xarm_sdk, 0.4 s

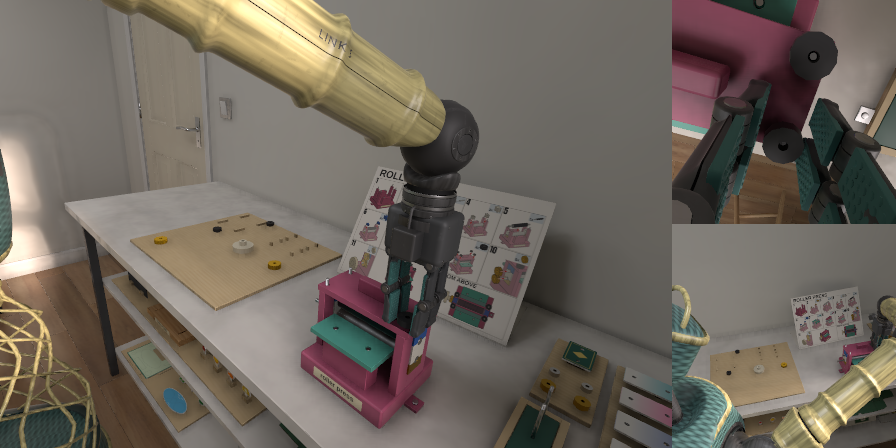R 872 -496 169, 0 0 -100, 51 -86 0, 31. Base. Camera 635 -856 442, 30 89 -35, 95 -29 7
arm.set_servo_cartesian([871.8, -496.2, 169.3, 179.7, -0.1, 30.6])
arm.set_gripper_position(232)
base.move(0.0, 0.0, 0.0)

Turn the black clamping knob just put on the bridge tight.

arm.set_servo_cartesian([847.1, -517.7, 170.3, 179.9, -0.1, 30.5])
arm.set_gripper_position(226)
base.move(0.1, 0.0, 0.0)
